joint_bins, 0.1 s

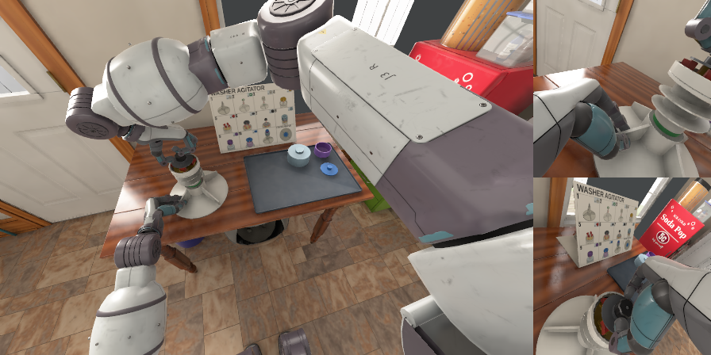R joints 124 1 -108 84 82 -106 150, 707 128 966, -1 -1 -100, 36 -93 0, 24, tips 24 28 133, 25 89 135, 9 55 93. L joints 15 14 -3 122 8 -48 72, 656 195 794, 54 -60 -59, -74 -67 -1, 0, tips 21 -44 153, 29 -65 154, 5 -65 154. Torso joints 453. Base. Head -17 51. Camera 202 -22 1404, 60 -19 -78, -30 -95 0

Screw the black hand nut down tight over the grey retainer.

131 132 126 138 119 138 110 51 128 128 128 128 128 128 128 128 128 128 128 128 128 128 128 128 0 128 128 128 128 128 128 128 128 128 128 128 128 128 128 128
